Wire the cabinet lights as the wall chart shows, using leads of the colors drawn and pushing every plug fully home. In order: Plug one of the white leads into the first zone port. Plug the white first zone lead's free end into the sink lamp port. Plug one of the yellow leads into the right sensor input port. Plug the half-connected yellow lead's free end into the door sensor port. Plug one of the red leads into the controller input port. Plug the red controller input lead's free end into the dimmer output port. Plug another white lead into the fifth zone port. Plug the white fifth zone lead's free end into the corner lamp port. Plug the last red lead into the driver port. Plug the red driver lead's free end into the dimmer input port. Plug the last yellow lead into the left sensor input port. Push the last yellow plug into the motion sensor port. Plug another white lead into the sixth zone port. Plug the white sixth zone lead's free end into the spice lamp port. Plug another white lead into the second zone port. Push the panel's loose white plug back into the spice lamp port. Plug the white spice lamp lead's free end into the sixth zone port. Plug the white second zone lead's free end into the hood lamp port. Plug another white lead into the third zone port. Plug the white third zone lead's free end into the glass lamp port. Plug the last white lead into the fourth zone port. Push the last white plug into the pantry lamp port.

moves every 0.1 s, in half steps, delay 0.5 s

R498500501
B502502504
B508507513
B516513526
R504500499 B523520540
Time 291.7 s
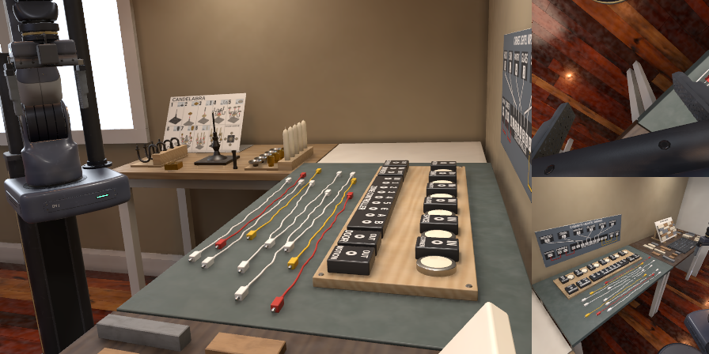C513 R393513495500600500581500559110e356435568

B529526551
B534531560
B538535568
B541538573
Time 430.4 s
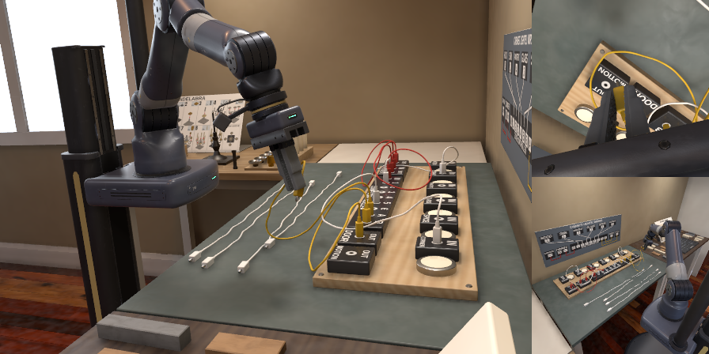C513 R511549455530595492453522586012e454470530

R522566502517518483500
R517556505
R512536506
R508522504
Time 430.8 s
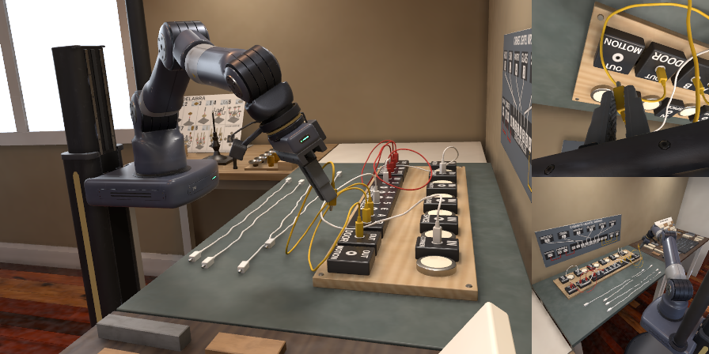C513 R523556449551586508476506597012e456490519

R502510503
hold
R498498501
hold
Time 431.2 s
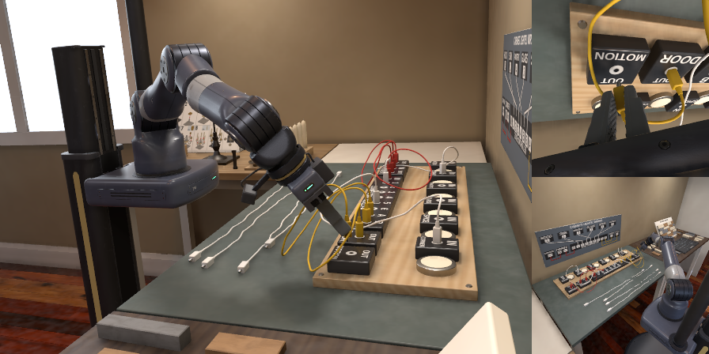C513 R527568449558581510484500599012e457498517

hold
R500500503
R500504503
R500508503
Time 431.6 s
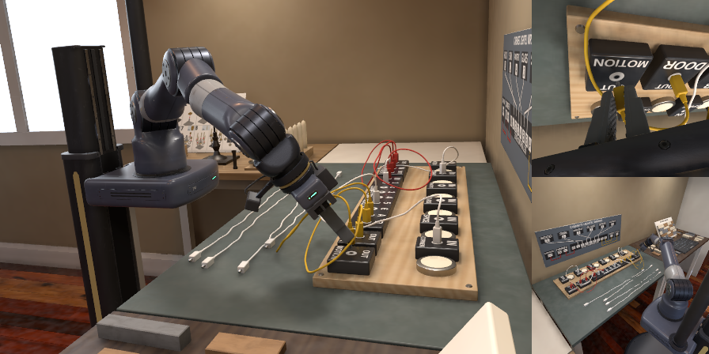C513 R527570450558581510484500599012e458499517

R500510503
R498510501
R498510501
R498514504
R498516504
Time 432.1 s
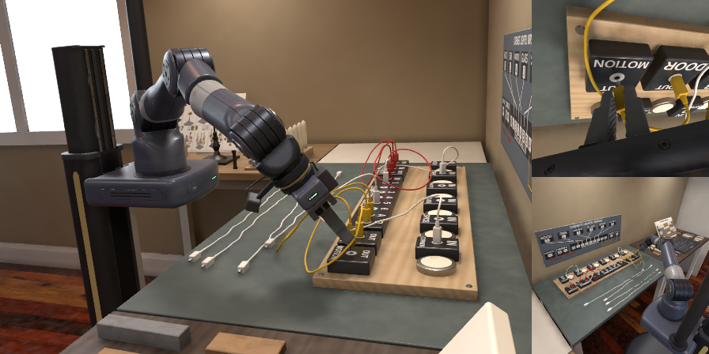C513 R528571450558581510484500599012e458500516

R500518503
R500522503
R500526503
hold
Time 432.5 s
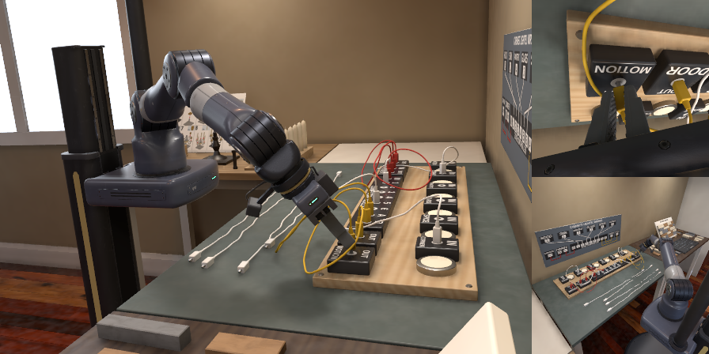C513 R528572450558581510483500599012e458501516

R500514503
R500508503
R500504503
R500502503
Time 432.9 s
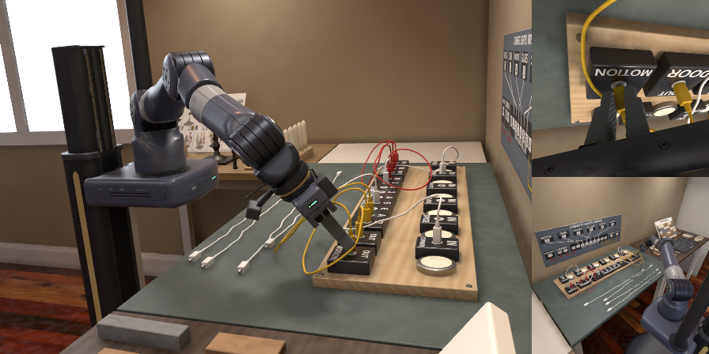C513 R528574450559580510484500599012e458502516

hold
hold
R500500503500500500510
R500500503500500500509
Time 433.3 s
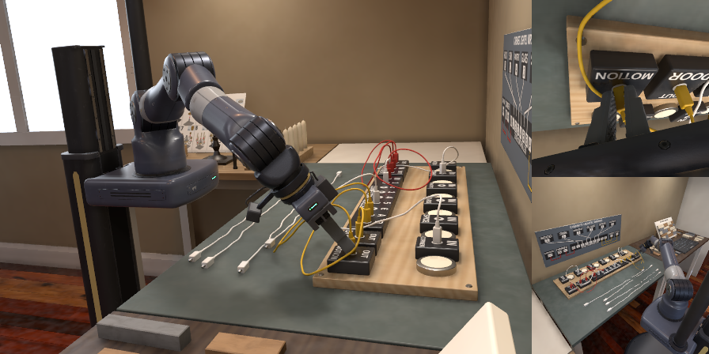C513 R528574450558581510484500599012e458502516

hold
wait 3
R498498501
hold
R496490501
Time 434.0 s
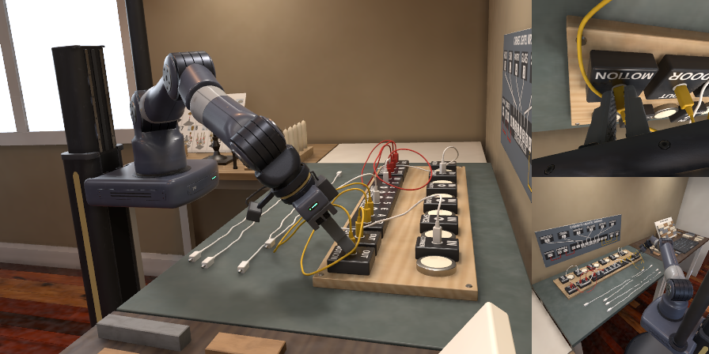C513 R528574450558581510484500599013e458501516

R490472500
R483452498495496504500
R479438499489492512500
R477430500482486522500
R476426499475480530500
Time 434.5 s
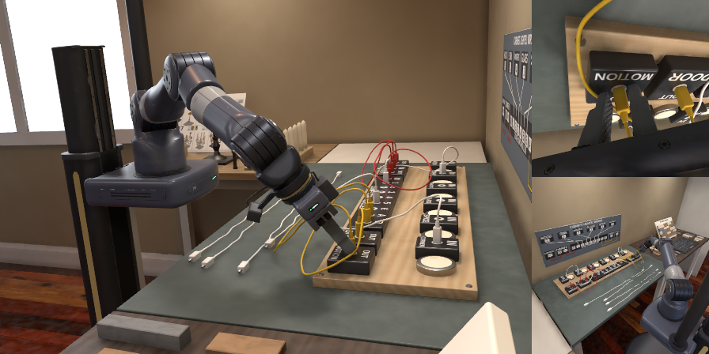C513 R527573450558581510484500599021e458501516

R473428501471476534500
R468438508469474535500
R462454520469474535500
R455476531469476535500
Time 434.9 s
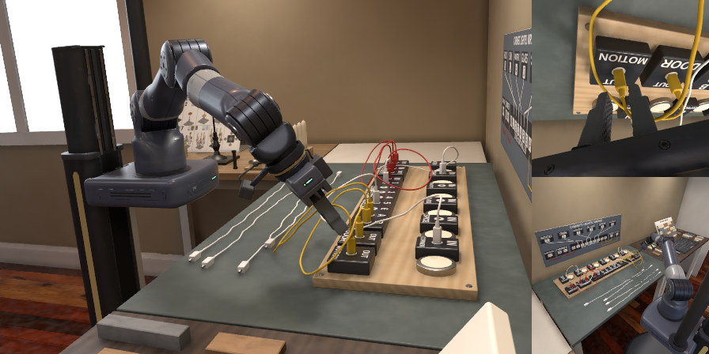C513 R523562449550586507478506597021e457492519

R453498537469476535500
R454512539470474537500
R457522539470474537500
R460526537469476535500
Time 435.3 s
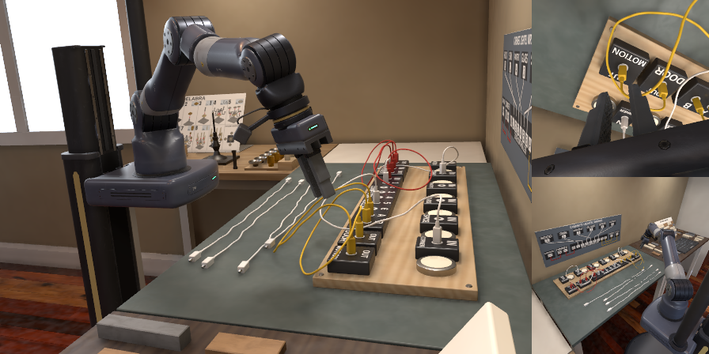C513 R516549451525596491455520587021e459479527

R460528537469476535500
R458528537468476536500
R458528537469476535500
R457530539469476535500
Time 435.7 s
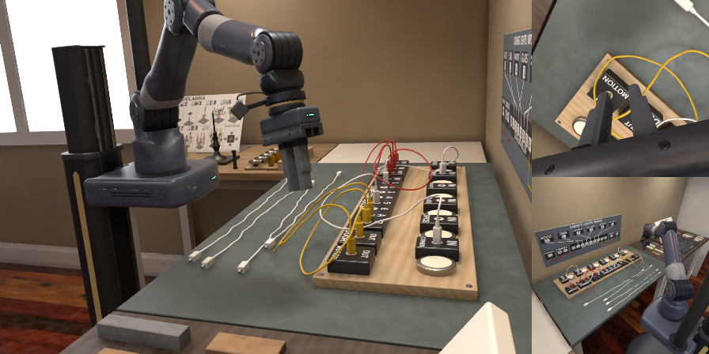C513 R507551458505596473436523573021e459465538

R454534539470476537500
R453536537470474537500
R455540531471476534500
R462546520473478530500
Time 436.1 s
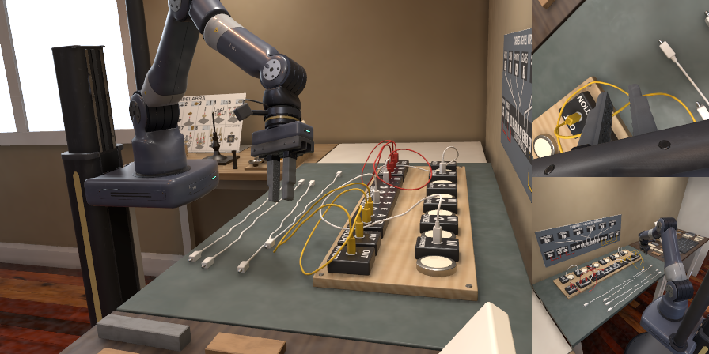C513 R498558466488586451419520555021e461459547

R472550507479484522500
R482548494489492512500
R488536489
R493522491
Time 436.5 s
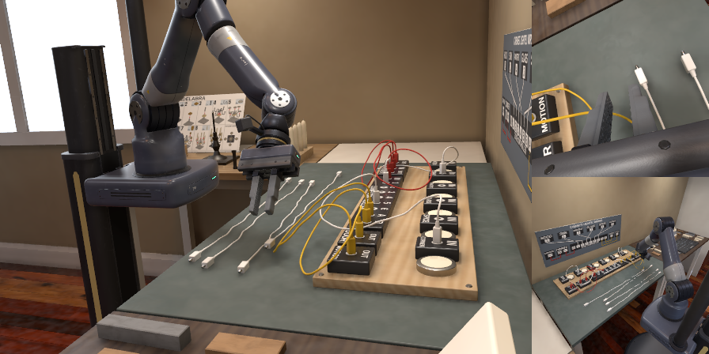C513 R488568474478566428406505533021e465459550

R495510497
R497504500
hold
hold
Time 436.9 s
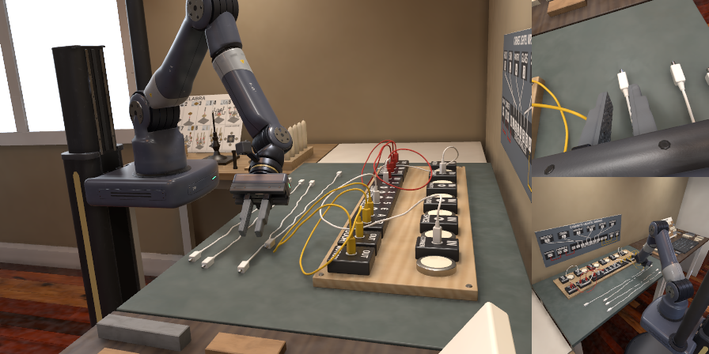C513 R484577473477559422404500528021e470467546

R495504484
R489510468
R486522460
R487530462
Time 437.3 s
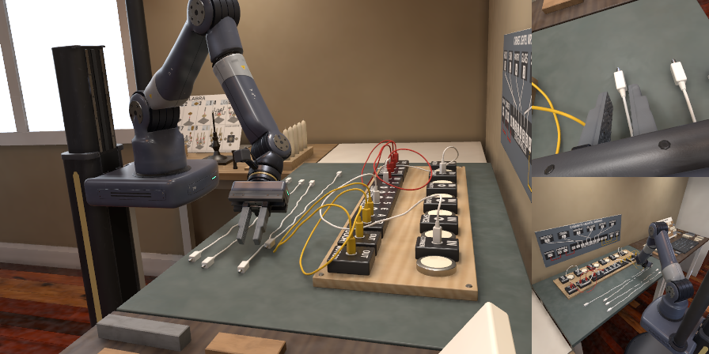C513 R484578473477559422404500528021e470468545

R490528472
R493520485
R496508495
hold
hold
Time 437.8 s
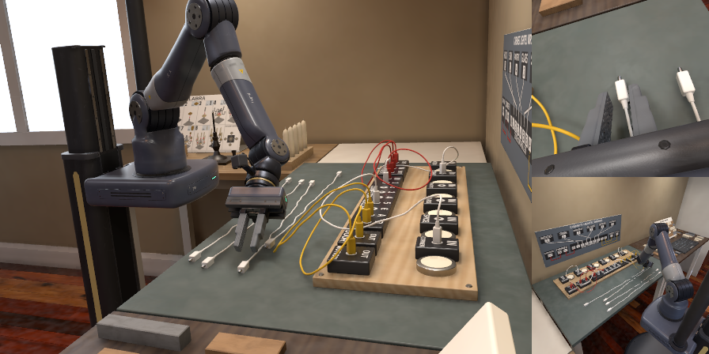C513 R482582465477559423404500528021e470473539

R498498501500500500479
hold
hold
hold
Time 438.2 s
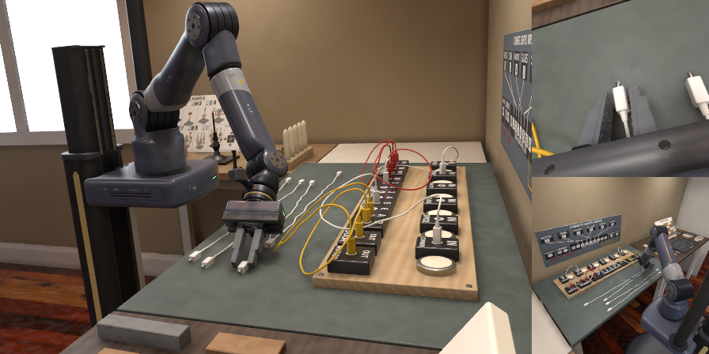C513 R481585463477559422404500528021e470476537

R500496500
R500480500
R501462502502502496500
R506440508508508488500
R515424516518516481500
